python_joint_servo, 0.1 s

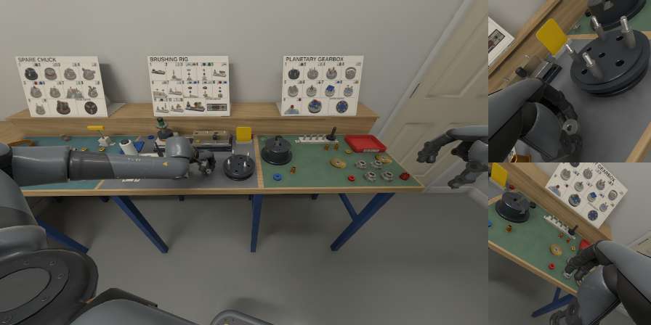R joints 83 117 -68 130 99 -58 28, 500 -340 1144, 0 0 -100, 99 17 0, 62, tips 17 7 124, 27 86 125, 6 86 125, -13 40 67. L joints 63 89 -88 118 45 -36 65, 579 306 892, 0 0 -100, -100 9 0, 19, tips 17 -29 123, 25 -65 124, 6 -65 124, -13 -41 59. Torso joints 639. Base. Head 15 42. Camera 131 22 1400, 72 19 -67, 26 -97 0
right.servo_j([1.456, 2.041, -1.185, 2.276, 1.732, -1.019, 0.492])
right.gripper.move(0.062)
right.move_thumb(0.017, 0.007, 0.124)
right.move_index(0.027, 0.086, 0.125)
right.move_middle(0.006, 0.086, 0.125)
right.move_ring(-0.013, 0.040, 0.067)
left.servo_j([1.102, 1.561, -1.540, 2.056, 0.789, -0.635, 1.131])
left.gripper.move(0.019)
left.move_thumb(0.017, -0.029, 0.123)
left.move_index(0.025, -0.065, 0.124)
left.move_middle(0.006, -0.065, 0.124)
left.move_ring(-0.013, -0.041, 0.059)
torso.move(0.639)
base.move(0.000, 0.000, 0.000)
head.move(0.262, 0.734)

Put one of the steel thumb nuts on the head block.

right.gripper.move(0.063)
right.move_index(0.027, 0.087, 0.125)
left.servo_j([1.143, 1.596, -1.522, 2.089, 0.868, -0.667, 1.081])
left.gripper.move(0.005)
left.move_thumb(0.019, -0.052, 0.115)
left.move_index(0.024, -0.054, 0.120)
left.move_middle(0.006, -0.054, 0.120)
left.move_ring(-0.013, -0.042, 0.057)
